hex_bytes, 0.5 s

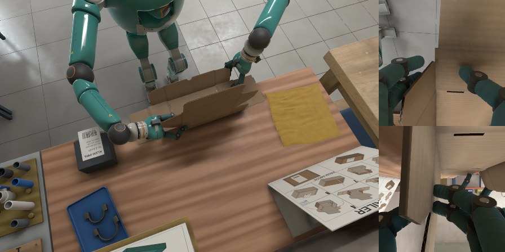R -17 793 318, 86 38 33, -36 3 93, 0, tips 0 -19 143, 12 -4 142, -12 -7 142. L 186 840 537, -25 96 -8, 34 1 -94, 42, tips 0 30 145, 12 -29 146, -12 -29 147. Base. Camera 1646, 1 93 36, 100 -1 0

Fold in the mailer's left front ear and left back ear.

800800800800800800FFF80080080080080080080080080062BAB98028DC7C1801AA1800800800800800800800800800800800800
